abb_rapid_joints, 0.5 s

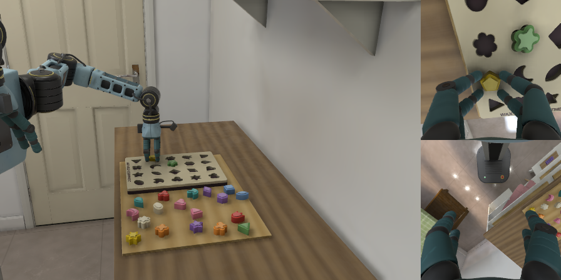R joints 119 28 -80 119 125 -97 6, 282 -38 1220, 0 0 -100, 0 100 0, 112, tips 19 -66 131, 19 66 131, -19 66 131, -19 -66 131. L joints 85 135 -105 106 -92 71 -87, 131 618 944, 0 0 -100, 55 -84 0, 27, tips 19 21 131, 19 -22 131, -19 -21 131, -19 19 130. Torso joints 769. Base. Camera 943 -433 1513, -45 82 -36, 88 48 2
T_ROB_R: MoveAbsJ [119.4,27.9,-79.5,119.2,124.9,-97.1,6.0], vmax, fine, tool0;
T_ROB_R: g_MoveTo 111.7;
T_ROB_R: Set_thumb [18.6,-65.8,131.2];
T_ROB_R: Set_index [18.6,65.7,131.2];
T_ROB_R: Set_middle [-18.6,65.7,131.2];
T_ROB_R: Set_ring [-18.6,-65.7,131.2];
T_ROB_L: MoveAbsJ [85.4,135.2,-105.3,105.5,-91.8,71.2,-86.5], vmax, fine, tool0;
T_ROB_L: g_MoveTo 26.7;
T_ROB_L: Set_thumb [18.9,21.0,130.6];
T_ROB_L: Set_index [18.6,-22.0,130.7];
T_ROB_L: Set_middle [-18.6,-20.8,130.8];
T_ROB_L: Set_ring [-18.6,19.2,130.2];
Set_torso [769.1];
Set_base [0.0,0.0,0.0];

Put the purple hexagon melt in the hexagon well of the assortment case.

T_ROB_R: MoveAbsJ [119.4,27.9,-79.6,119.1,124.8,-97.1,6.0], vmax, fine, tool0;
T_ROB_L: MoveAbsJ [85.6,131.7,-101.7,108.2,-91.9,74.9,-72.2], vmax, fine, tool0;
T_ROB_L: g_MoveTo 28.8;
T_ROB_L: Set_thumb [18.4,24.4,130.6];
T_ROB_L: Set_index [18.6,-24.0,130.7];
T_ROB_L: Set_middle [-18.6,-24.4,130.8];
T_ROB_L: Set_ring [-18.6,24.2,130.6];
